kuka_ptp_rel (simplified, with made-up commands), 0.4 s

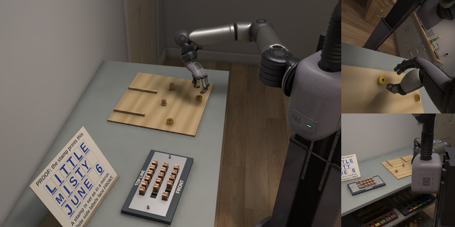R joints 92 137 80 96 -63 -103 -125, 79 -484 69, 1 0 -100, 7 100 0, 36, tips 13 15 104, 20 64 106, 5 64 106, -8 34 56. Torso joints 791. Base. Camera 1001 448 935, -51 -61 -61, -77 64 0

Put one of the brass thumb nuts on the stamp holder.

PTP_REL {A1 0.39, A2 -0.14, A3 -2.03, A4 -0.81, A5 -0.53, A6 1.14, A7 -1.41}
GRIP(36.1)
